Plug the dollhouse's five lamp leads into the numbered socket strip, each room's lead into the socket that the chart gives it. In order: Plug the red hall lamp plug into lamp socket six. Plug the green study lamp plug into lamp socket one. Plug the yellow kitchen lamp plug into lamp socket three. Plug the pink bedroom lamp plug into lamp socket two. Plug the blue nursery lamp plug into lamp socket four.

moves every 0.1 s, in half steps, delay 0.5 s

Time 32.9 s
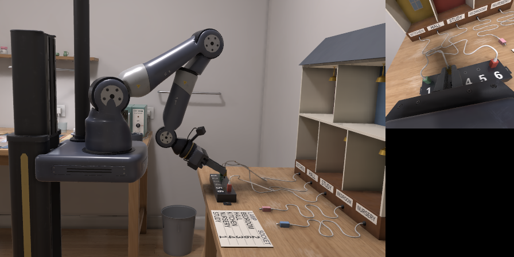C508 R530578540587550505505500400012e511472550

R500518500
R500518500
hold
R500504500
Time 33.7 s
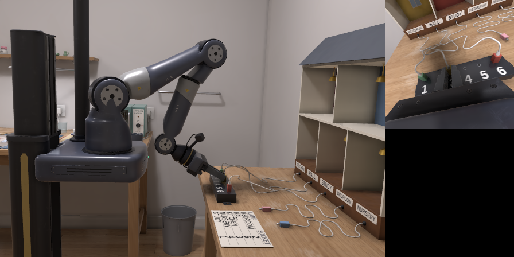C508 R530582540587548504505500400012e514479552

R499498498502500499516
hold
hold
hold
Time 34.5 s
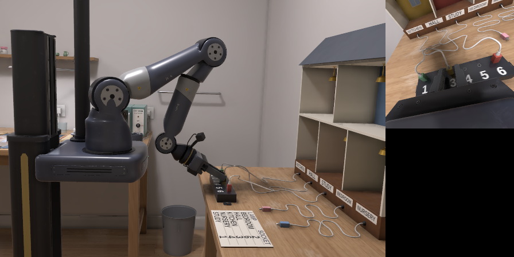C508 R530582540587549505505500400028e513477551

R486450485498498534500
R500442473498500537500
R514440465499500538500
R525446456499500538500
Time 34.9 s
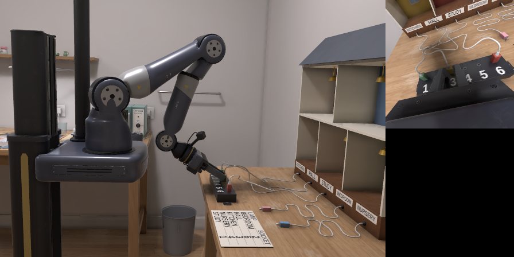C508 R529581539583555505505500400028e510470549

R529456456498500537500
R527468460498500531500
R524478459498500527500
R531482454497500530503
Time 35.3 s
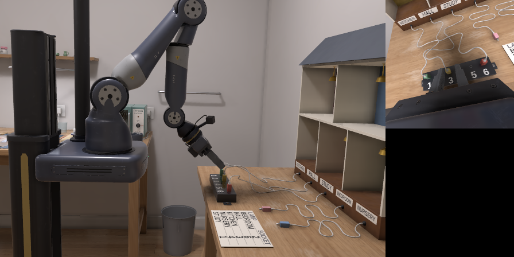C508 R529569534566575504506501400028e488440532

R538486447500500533500
R541492442500500537500
R542496436499500538500
R540506437498500537500
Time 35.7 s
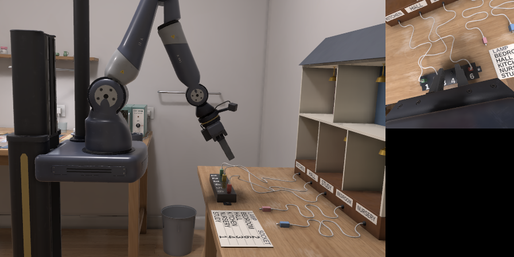C508 R535561525547588503506500400028e475431522

R540516437499500538500
R538526441499500538500
R534534445498500537500
R530546450498500537500
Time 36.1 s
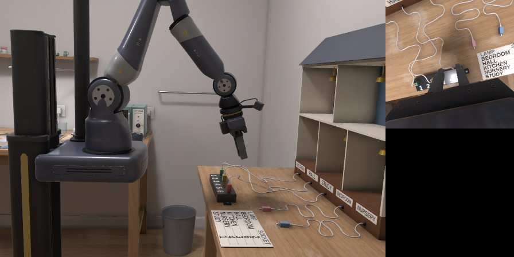C508 R544559513522597503506502400031e480434516

R524554459498500537500
R518560471496500538500
R512558479495500536500
R506550488495498534500
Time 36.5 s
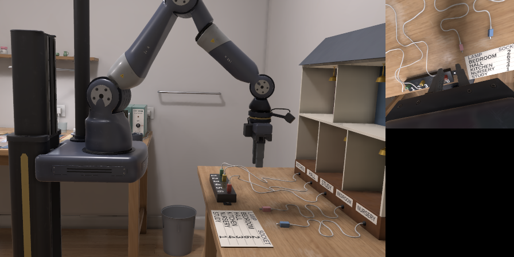C508 R553564500494600502505503400031e496446509

R502540493496498531500
R500528497497500522500
R500516500
R497506500500500503500
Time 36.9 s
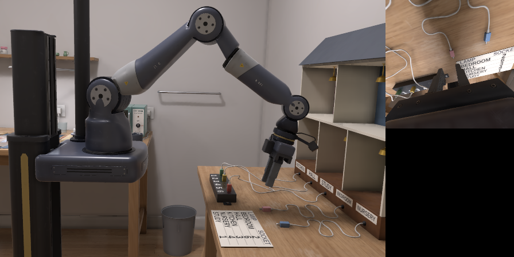C508 R557577493466594500505502400031e513467505

hold
R500500500
hold
hold
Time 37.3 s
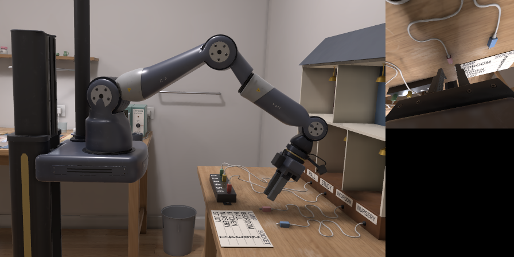C508 R558584492450587498505501400031e520481505

hold
hold
hold
hold
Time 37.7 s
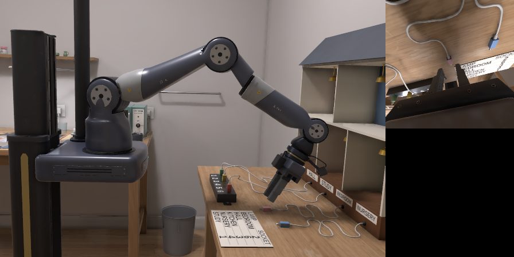C508 R558584492450587498505501400031e520482505

hold
R496510498499500498497
R494520495
R495526494
R498526497
R499522498
R497516500
R497508500
hold
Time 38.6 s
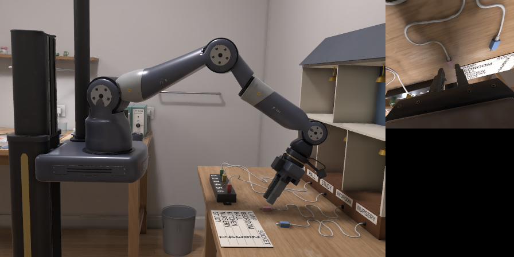C508 R557587492451587498505500400028e521484505

hold
R500498500500502500472
hold
hold
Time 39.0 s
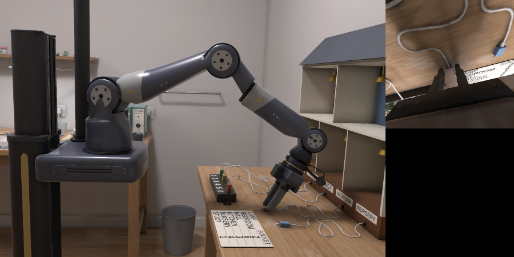C508 R557592491451587498505500400028e522486504

hold
hold
hold
hold
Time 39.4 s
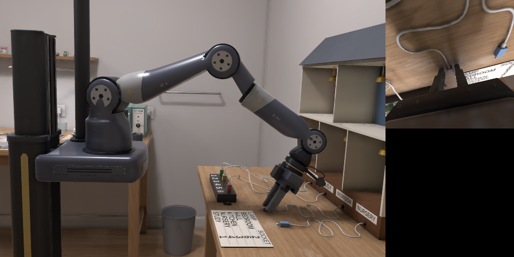C508 R557592491450587498504500400017e522487504

hold
R497492500501500494500
R496482501502500489500
R495464504506502478500
R494448509507502470500
R490432517505502464500
